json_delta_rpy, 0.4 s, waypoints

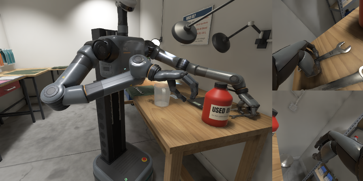R 532 -170 223, 56 10 -82, 81 13 57, 20, tips 17 29 124, 25 65 125, 6 65 124, -14 66 121. L 735 317 0, 0 1 -100, -85 52 0, 4, tips 17 -30 107, 25 -58 108, 6 -44 67, -13 -41 60. Base. Camera 667 -636 389, -60 74 -31, 78 63 0

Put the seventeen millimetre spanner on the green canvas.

{"right": {"position": {"x": 0.4, "y": 0.4, "z": -0.1}}, "left": {"position": {"x": -0.1, "y": 0.2, "z": 9.5}, "rotation": {"roll": 0.0, "pitch": 0.1, "yaw": -0.1}, "grip": 0.00, "thumb": {"thumb_x": 0.8, "thumb_y": -3.4, "thumb_z": -1.0}, "index": {"index_x": 0.0, "index_y": 3.2, "index_z": -1.3}, "middle": {"middle_x": 0.0, "middle_y": 0.0, "middle_z": 1.8}, "ring": {"ring_x": 0.0, "ring_y": 0.1, "ring_z": 2.0}}}
